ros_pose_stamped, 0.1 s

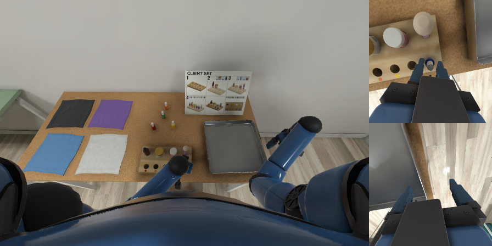R 394 -512 117, 0 0 -100, 0 -100 0, 94. L 306 -2 69, 27 -11 -96, -38 -93 0, 34. Base. Head 0 58. Camera 99 0 827, 53 0 -85, 0 -100 0
right_pose: {position: {x: 0.3944, y: -0.5121, z: 0.1168}, orientation: {x: -1.000, y: 0.000, z: 0.000, w: 0.000}}
right_gripper: {position: 0.0940}
left_pose: {position: {x: 0.3057, y: -0.0024, z: 0.0691}, orientation: {x: 0.971, y: -0.189, z: 0.144, w: 0.030}}
left_gripper: {position: 0.0340}
base: {forward: 0.0000, left: 0.0000, turn_left: 0.000}
head: {pan: 0.000, tilt: 1.011}

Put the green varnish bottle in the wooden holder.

right_pose: {position: {x: 0.3944, y: -0.5119, z: 0.1169}, orientation: {x: -1.000, y: 0.000, z: 0.000, w: 0.000}}
left_pose: {position: {x: 0.3049, y: -0.0024, z: 0.0769}, orientation: {x: 0.971, y: -0.189, z: 0.144, w: 0.030}}
base: {forward: 0.0000, left: -0.0001, turn_left: 0.000}
head: {pan: -0.001, tilt: 1.011}
